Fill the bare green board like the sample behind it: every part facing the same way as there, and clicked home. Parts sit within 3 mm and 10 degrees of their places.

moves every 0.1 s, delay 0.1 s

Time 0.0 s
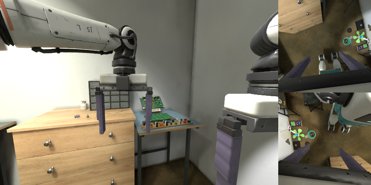C506 R551549287500600500400500496128e609495239 L487538320500600500600500504128e439488264 E497506

hold
E499510
E496534
E491568
E487599
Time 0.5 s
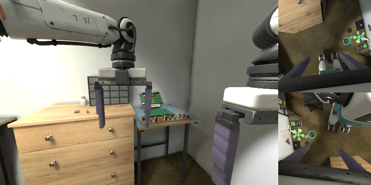C513 R550546287500600500400500494128e608492241 L485535320500600500600500506128e439485263 E497513

E485618
E485619
E487602
E491570
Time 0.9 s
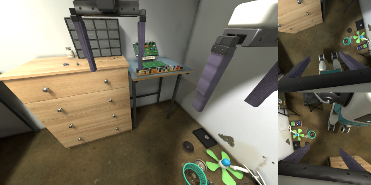C542 R546536293500600500401500488128e607482251 L479525321500600500599500512128e436475261 E493541

hold
hold
hold
hold
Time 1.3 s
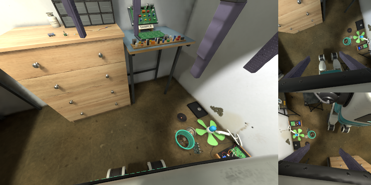C549 R545533295500600500401500486128e607479254 L478522322500600500599500514128e436472262 E492549

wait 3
R500498500 L500498500
R500494500e500494500 L500494500e500494500
R500488500e500487500 L500488500e500486500
R500482500e500481500 L500482500e500481500
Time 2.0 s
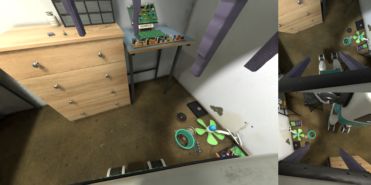C549 R545533295500600500401500486128e607478254 L478522322500600500599500514128e436471262 E492549

R500477500e499479500 L500477500e501480500
R500474500e499478499 L500474500e502480501
R500477500e499479500 L500477500e501480500
R500479500e500480500 L500480500e500480500
